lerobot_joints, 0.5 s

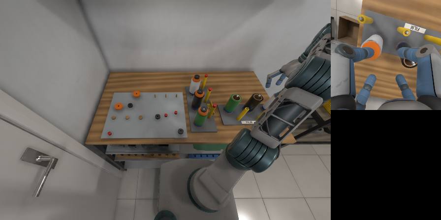R joints 49 -9 28 68 0 84 -103, 514 -408 195, 0 0 -100, 45 89 0, 73, tips 0 -46 157, 46 0 157, 0 46 158, -46 0 158. Torso joints 545. Base. Head 2 55. Camera 12 165 687, 57 2 -82, 3 -100 0
{"j1.pos": 48.6, "j2.pos": -9.2, "j3.pos": 28.3, "j4.pos": 67.7, "j5.pos": 0.0, "j6.pos": 83.7, "j7.pos": -102.8, "grip.pos": 46, "thumb_x.pos": 0.0, "thumb_y.pos": -46.1, "thumb_z.pos": 157.3, "index_x.pos": 45.7, "index_y.pos": 0.0, "index_z.pos": 157.4, "middle_x.pos": 0.0, "middle_y.pos": 46.2, "middle_z.pos": 157.8, "ring_x.pos": -46.0, "ring_y.pos": 0.0, "ring_z.pos": 157.6, "t1.pos": 545.4, "forward.pos": 0.0, "left.pos": 0.0, "turn_left.pos": 0.0, "pan.pos": 1.9, "tilt.pos": 55.0}

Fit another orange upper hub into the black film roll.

{"j1.pos": 41.2, "j2.pos": -14.4, "j3.pos": 13.1, "j4.pos": 88.5, "j5.pos": -1.0, "j6.pos": 78.2, "j7.pos": -87.9, "grip.pos": 46, "thumb_x.pos": 0.0, "thumb_y.pos": -46.2, "thumb_z.pos": 157.3, "index_x.pos": 45.9, "index_y.pos": 0.0, "index_z.pos": 157.3, "middle_x.pos": 0.0, "middle_y.pos": 46.5, "middle_z.pos": 157.7, "ring_x.pos": -46.5, "ring_y.pos": 0.0, "ring_z.pos": 157.5, "t1.pos": 545.4, "forward.pos": -0.2, "left.pos": 0.0, "turn_left.pos": 0.0, "pan.pos": 1.9, "tilt.pos": 55.0}
